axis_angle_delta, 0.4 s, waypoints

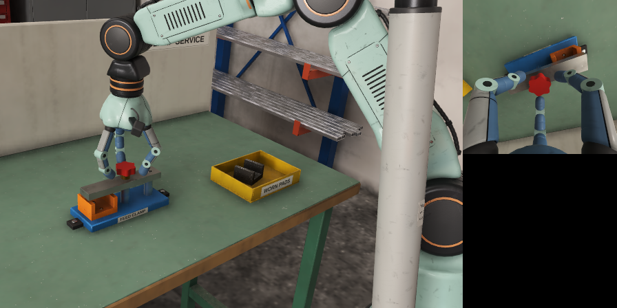R 451 279 95, 0 0 -100, 73 68 0, 54, tips 0 -35 146, 31 18 146, -30 18 146. Base. Camera -306 719 536, 66 -63 -42, -65 -75 11

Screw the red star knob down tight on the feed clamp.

position: 0.0 0.0 0.0; rotation: 0.00 0.00 1.00 51.0; gripper: 5.4; thumb: 0.0 -0.1 0.0; index: 0.0 0.0 0.0; middle: 0.0 0.0 0.0
